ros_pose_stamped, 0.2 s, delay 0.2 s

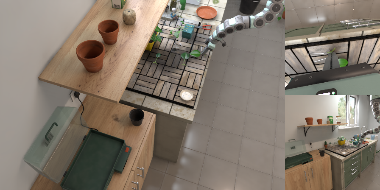R 327 140 15, 34 3 -94, -11 99 0, 3. Base. Camera 266 1700 1510, 20 -55 -81, -94 -34 0
pose: {position: {x: 0.3266, y: 0.1402, z: 0.0154}, orientation: {x: -0.055, y: 0.983, z: 0.007, w: 0.172}}
gripper: {position: 0.0030}
base: {forward: 0.0000, left: 0.0000, turn_left: 0.000}

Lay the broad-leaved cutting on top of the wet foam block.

pose: {position: {x: 0.3265, y: 0.1403, z: 0.0485}, orientation: {x: -0.055, y: 0.983, z: 0.007, w: 0.173}}
gripper: {position: 0.0044}
base: {forward: 0.0000, left: 0.0002, turn_left: 0.000}
